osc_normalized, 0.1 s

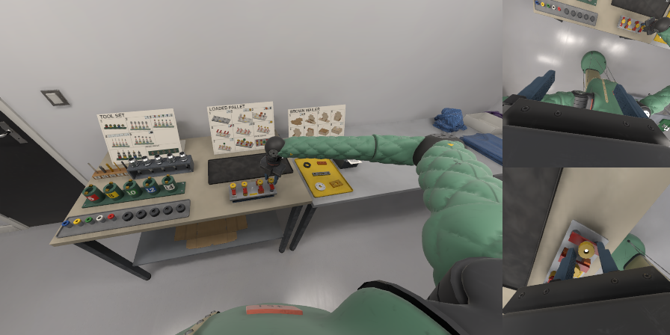R 666 -208 97, 1 -1 -100, -73 -68 0, 40. L 419 262 870, 0 0 -100, 0 -100 0, 110. Base. Head -10 45. Camera 141 -14 740, 69 -12 -71, -17 -98 0

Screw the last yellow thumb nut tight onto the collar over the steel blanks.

[-0.001, 0.000, 0.004, 0.001, 0.007, 0.333, 0.27, 0.000, 0.000, 0.000, 0.000, 0.000, 0.000, -1.00, 0.000, 0.000, 0.000, 0.000, 0.000]
